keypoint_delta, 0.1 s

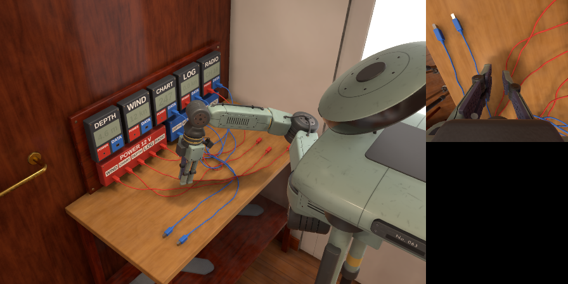R -99 925 1015, -21 97 -12, -53 -1 85, 20. Base. Camera 1832, 0 61 80, 100 0 0

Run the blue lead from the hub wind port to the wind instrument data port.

R536508505520500492504500480 B500500500
